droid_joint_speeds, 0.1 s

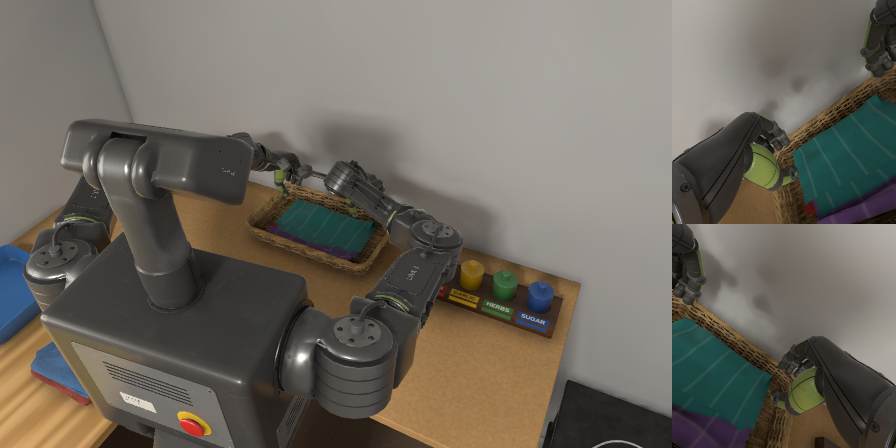R joints 74 9 -85 64 34 -64 71, 663 -6 121, 14 3 -99, 99 -6 14, 32, tips 14 23 124, 21 71 125, 4 71 125, -13 71 122, -28 73 109. L joints 87 32 -107 65 71 -31 38, 688 191 118, 11 -7 -99, -97 20 -12, 32, tips 15 -23 124, 21 -70 126, 4 -70 125, -13 -71 122, -28 -73 109. Torso joints 455. Base. Camera -302 -354 971, 69 29 -66, 35 -93 -5

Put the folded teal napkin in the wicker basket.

[0.06, 0.05, 0.06, 0.13, 0.19, -0.17, -0.08, 0.66, 0.000, 0.000, 0.000, 0.000, 0.000, 0.000, 0.000, 0.000, 0.000, 0.000, 0.000, 0.000, 0.000, 0.000, 0.000, 0.11, 0.08, 0.03, 0.14, 0.19, -0.23, -0.13, 0.66, 0.000, 0.000, 0.000, 0.000, 0.000, 0.000, 0.000, 0.000, 0.000, 0.000, 0.000, 0.000, 0.000, 0.000, 0.000, 0.002, 0.000, 0.000, 0.00]
